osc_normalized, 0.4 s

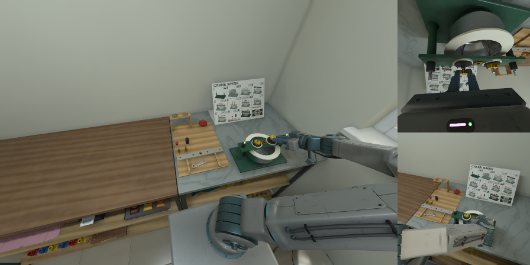R 348 -384 172, 76 20 -62, -25 97 1, 17. Base. Head -14 46. Camera 2 130 696, 68 -17 -72, -25 -97 0

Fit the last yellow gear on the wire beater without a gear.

[0.001, 0.000, -0.061, 0.000, 0.000, 0.000, 0.78, 0.000, 0.000, 0.000, 0.000, 0.000]
